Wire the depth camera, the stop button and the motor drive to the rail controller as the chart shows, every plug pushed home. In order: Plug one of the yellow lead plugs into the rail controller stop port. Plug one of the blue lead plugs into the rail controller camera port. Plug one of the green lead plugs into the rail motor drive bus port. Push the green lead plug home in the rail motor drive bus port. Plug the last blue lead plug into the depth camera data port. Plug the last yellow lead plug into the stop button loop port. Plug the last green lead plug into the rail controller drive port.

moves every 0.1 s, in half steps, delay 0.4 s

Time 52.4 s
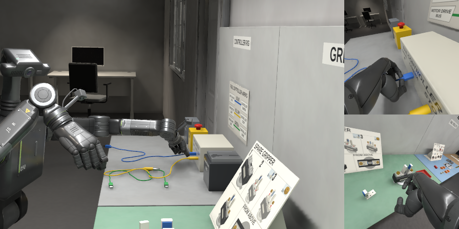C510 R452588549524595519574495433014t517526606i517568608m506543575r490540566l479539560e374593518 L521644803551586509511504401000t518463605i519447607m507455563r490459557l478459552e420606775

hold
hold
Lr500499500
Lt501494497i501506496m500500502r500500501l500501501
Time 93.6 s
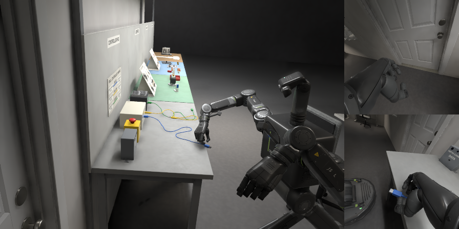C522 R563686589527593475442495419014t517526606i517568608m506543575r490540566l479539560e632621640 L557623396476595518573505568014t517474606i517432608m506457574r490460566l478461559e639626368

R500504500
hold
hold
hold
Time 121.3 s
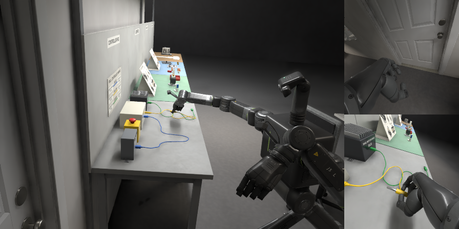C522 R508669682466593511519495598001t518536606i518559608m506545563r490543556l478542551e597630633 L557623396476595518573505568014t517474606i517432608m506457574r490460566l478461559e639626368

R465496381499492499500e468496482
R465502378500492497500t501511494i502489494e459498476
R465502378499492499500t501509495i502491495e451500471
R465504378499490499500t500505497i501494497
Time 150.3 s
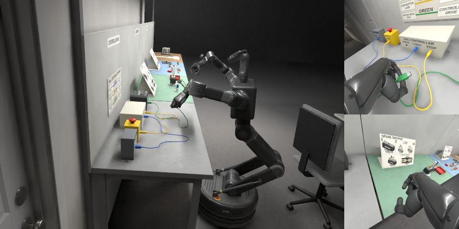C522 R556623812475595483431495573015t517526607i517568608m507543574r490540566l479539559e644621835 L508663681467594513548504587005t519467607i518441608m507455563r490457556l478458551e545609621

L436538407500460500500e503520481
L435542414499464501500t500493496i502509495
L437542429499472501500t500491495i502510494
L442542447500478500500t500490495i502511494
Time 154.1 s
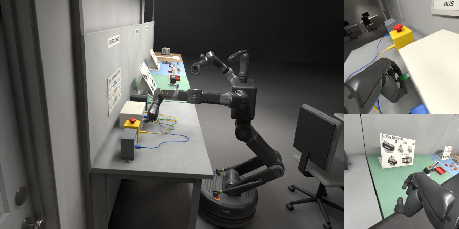C522 R556623812475595483431495573015t517526607i517568608m507543574r490540566l479539559e644621835 L464679647467594496503505600005t518467606i518441608m507455563r490457556l478458551e541621627

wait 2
L497500500t503484492i503517490
L500500500t501493497i501508496
Lt500501500i500499500
Lt500502500
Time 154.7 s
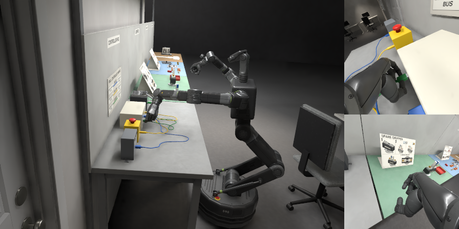C522 R556623812475595483431495573015t517526607i517568608m507543574r490540566l479539559e644621835 L463679647467594496503505600004t516467606i519441608m507455563r490457556l478458551e541621628

L506502500500500506500t500503500i500498500
L513502501499498513500t500503501i500498500
L523504499501498523500t500504500i499496499m500500501r500500501
L527504500501496528500i499494499m500501505r500501502l501502503
L525504499501496525500t501501499i499496499m500501506r500502506l501502506
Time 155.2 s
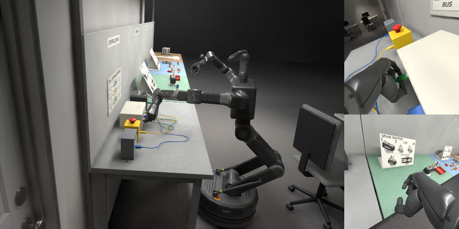C522 R556623812475595483431495573015t517526607i517568608m507543574r490540566l479539559e644621835 L463679648466594497503505600007t516469606i518439609m507455563r490457556l478458551e541621627

L521504500501496520500t501500500i500499500m500500506r500501504
Lm500500506r500503504l500501502
Li500501500m500501505r500502503l500500502
Lr500501503
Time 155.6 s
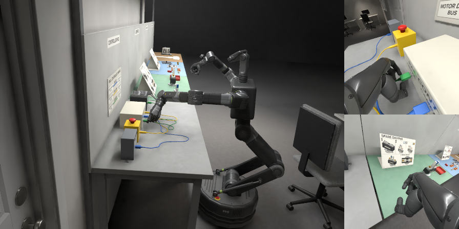C522 R556623812475595483431495573015t517526607i517568608m507543574r490540566l479539559e644621835 L467679648452587496500505600013t516472606i517433608m507456567r490458559l479460554e542621621

Lr500500502l500500502
Lr500500502l500500502
Lt501495500i501505500m500500501r500499502
L504500498
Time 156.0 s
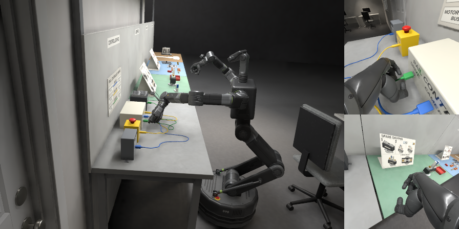C522 R556623812475595483431495573015t517526607i517568608m507543574r490540566l479539559e644621835 L468679648448585496499504600012t517472606i517434608m507457573r490461564l479461558e543622619

Lt500496500i500505500
Lt500498500i501505500
L500502497i501505500
L498502496t500498500i501505500
L496502496t500497500i500505500
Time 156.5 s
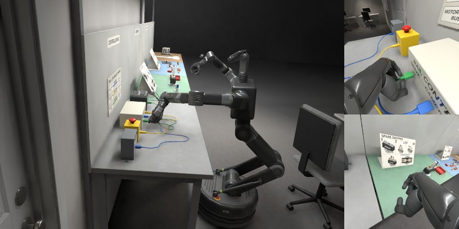C522 R556623812475595483431495573015t517526607i517568608m507543574r490540566l479539559e644621835 L468679648448585496499504600005t518468607i518439608m507457574r490460566l478461559e543622619

L493500496t500497500i500505500
L489500498t500497500i500500499
L482500499t500500499i500502499
L475502501t501495496i501507496m500500498r500500498l501500498
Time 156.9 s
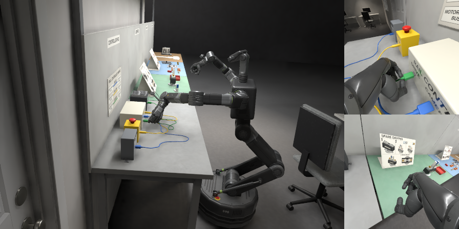C522 R556623812475595483431495573015t517526607i517568608m507543574r490540566l479539559e644621835 L468679647448585496499504600000t518465607i519444608m507457574r490460566l478461559e543622619

L473500500t502491495i502512494m500500497r500500497
L480502501t502490495i503512494m500500497l501500497
L479500502m500500497r500500497
L485500502m500500497r500500497l500500498
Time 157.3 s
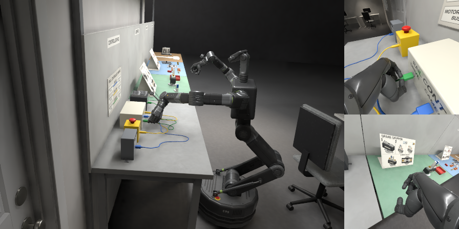C522 R556623812475595483431495573015t517526607i517568608m507543574r490540566l479539559e644621835 L466679647448585495498505600000t517464606i519445607m507457574r490460566l479461559e543622620

L496500502t502490495m500500497r500500497l500500498e501490499
L504500501m500500497r500500497l500500498e503488494
L507502501
L507502501t502489494i503512494m500500497r500499497l500499498
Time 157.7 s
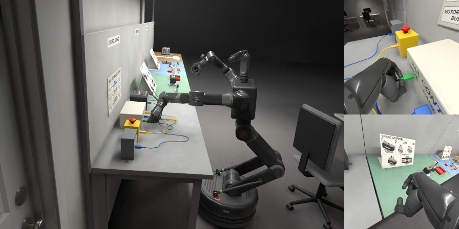C522 R557623812475595483431495573015t517526607i517568608m507543574r490540566l479539559e644621835 L466679647448585495498505600000t517464605i519446607m507456570r490460562l479461556e543623621

hold
L500500503m500500497l500499498
L493500502t501488494m500499498r499499498
L487500502
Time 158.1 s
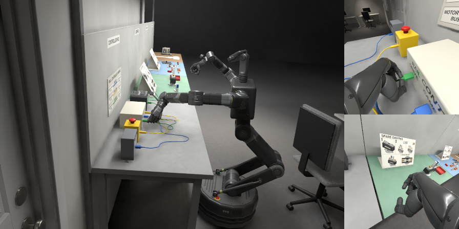C522 R556623812475595483431495573015t517526607i517568608m507543574r490540566l479539559e644621835 L466679647448585496499504600000t518463606i519447608m507456567r491460559l479460554e543621620

L485500502i503512493m500499499r499499499l500499499
L489500500
L497500500
L501502501
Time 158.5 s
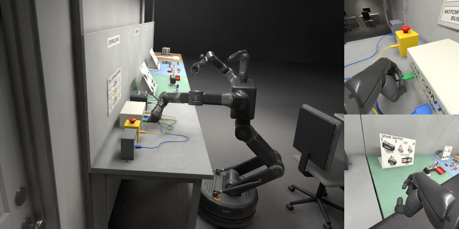C522 R556623812475595483431495573015t517526607i517568608m507543574r490540566l479539559e644621835 L466679647449586495499505600000t517463606i519447608m507456564r490458556l478459552e543622620

L501502501
hold
hold
Lr500499500
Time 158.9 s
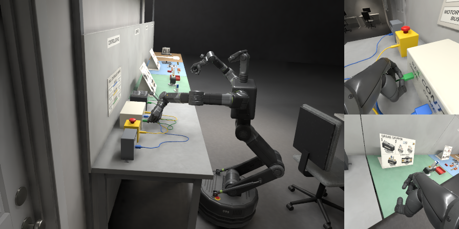C522 R556623812475595483431495573015t517526607i517568608m507543574r490540566l479539559e644621835 L466679647448585495499504600000t517463606i519447608m507455563r490458556l478458551e543622620

Lt501495497i501504496m500500502r500500501l500501501
Lt500507501i499490499m499501507r500501506l500501503
Lt498515500i497479499m499501506l501503506
Lt498517502i497479500m500501508l501502507
Lt499513501m500500505r500500502
Lt500506500i499496500m500500504r500500502
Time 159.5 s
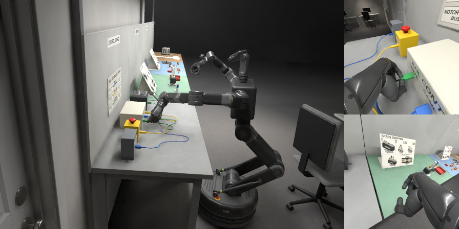C522 R556623812475595483431495573015t517526607i517568608m507543574r490540566l479539559e644621835 L466679647448585496499504600000t517464606i519445607m507456566r490458558l478459552e543622620

Lr500500502
L503500497t500500499i500501500r500500502
L504494498r500500502
L507486498
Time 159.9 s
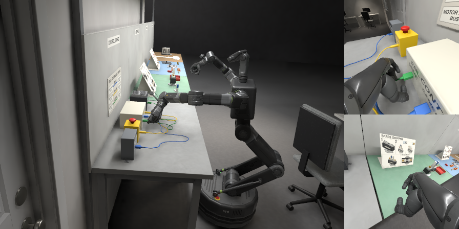C522 R556623812475595483431495573015t517526607i517568608m507543574r490540566l479539559e644621835 L466679648448585496499504600026t516481607i516424607m506456574r490459563l478461559e543622620

L520474499r500501501
L534462499
L552448499e514462472
L565440500
L578432498
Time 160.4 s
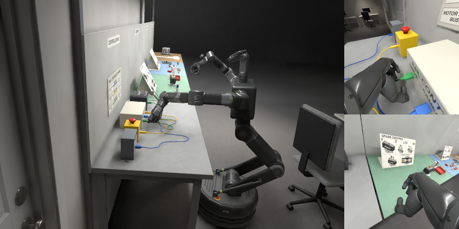C522 R556623812475595483431495573015t517526607i517568608m507543574r490540566l479539559e644621835 L467677647448585496499505600025t516481606i516425607m506456574r490459565l478461559e543620619

L582430499
L584426501
L581426501e526454475
L574430500e529436483
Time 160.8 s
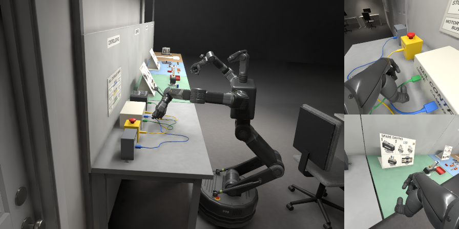C522 R556623812475595483431495573015t517526607i517568608m507543574r490540566l479539559e644621835 L477667648448585496499504600025t516481606i516425607m506456574r490460566l479461559e547613612

L564440499e531430490
L548456498e525442496
L532472497e518462498
L515486498
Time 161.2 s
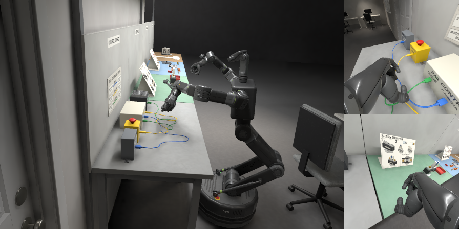C522 R556623812475595483431495573015t517526607i517568608m507543574r490540566l479539559e644621835 L493653648448585496499504600025t516481606i516425607m506456574r490460566l479461559e552605606

hold
hold
hold
hold
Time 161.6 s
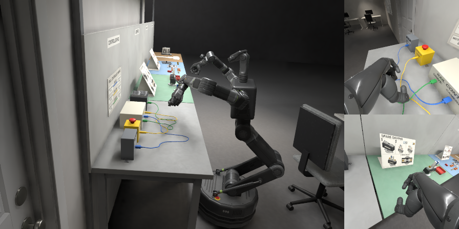C522 R556623812475595483431495573015t517526607i517568608m507543574r490540566l479539559e644621835 L501644648448585496499504600025t516481606i516425607m506456574r490460566l479461559e556597605

hold
hold
hold
hold
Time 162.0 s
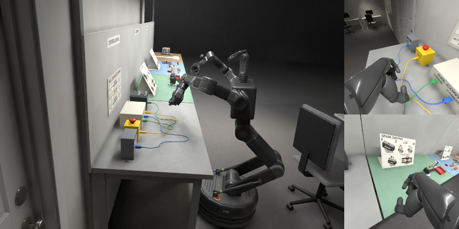C522 R556623812475595483431495573015t517526607i517568608m507543574r490540566l479539559e644621835 L501644648448585496499504600025t516481606i516425607m506456574r490460566l479461559e556597605

hold
hold
hold
hold
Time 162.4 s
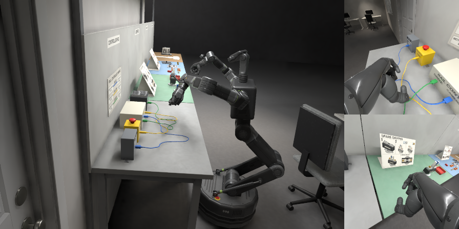C522 R556623812475595483431495573015t517526607i517568608m507543574r490540566l479539559e644621835 L501644648448585496499504600025t516481606i516425607m506456574r490460566l479461559e556597606

hold
hold
hold
hold
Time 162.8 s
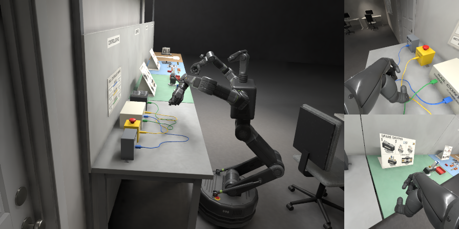C522 R556623812475595483431495573015t517526607i517568608m507543574r490540566l479539559e644621835 L501644648448585496499504600025t516481606i516425607m506456574r490460566l479461559e556597606

done
